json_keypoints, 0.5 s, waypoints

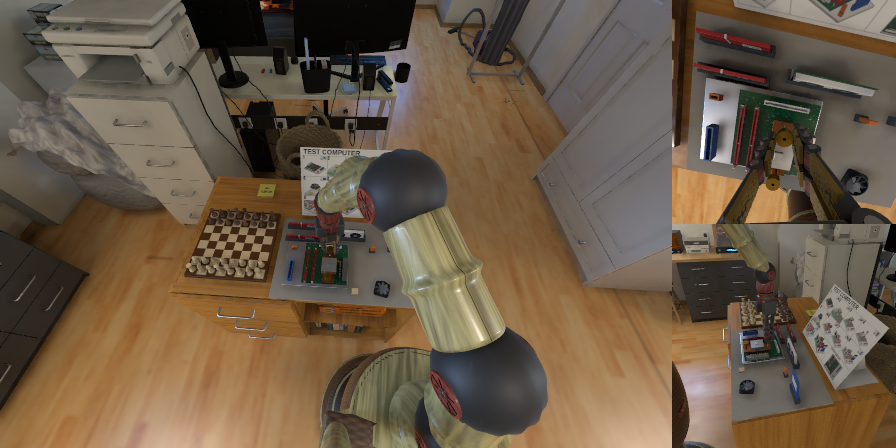R 493 313 108, 0 0 -100, 36 -93 0, 24. Camera 47 209 964, 54 10 -84, 18 -98 0
{"arm": {"points": [492.6, 312.2, 228.2, 484.8, 333.4, 108.3, 500.9, 292.0, 108.2]}}

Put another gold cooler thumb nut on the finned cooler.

{"arm": {"points": [493.5, 314.4, 219.6, 487.4, 331.0, 99.6, 500.0, 298.6, 99.6]}}
